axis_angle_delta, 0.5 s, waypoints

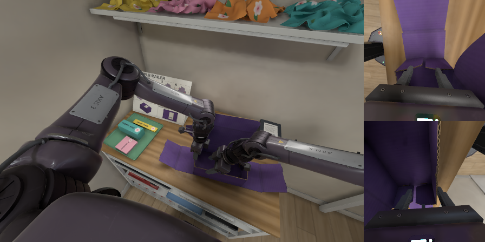R 440 33 97, -6 45 -89, -99 -13 0, 64. L 474 110 106, -2 -1 -100, 100 4 -2, 59. Base. Camera 125 33 723, 61 29 -74, 43 -90 0

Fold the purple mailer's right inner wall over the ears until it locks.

right position: -1.4 -2.2 4.3; rotation: -0.02 0.49 -0.87 16.4; gripper: 6.1
left position: -0.2 0.2 -1.0; rotation: 0.45 -0.89 0.00 0.9; gripper: 6.0
base: 0.0 0.0 0.0
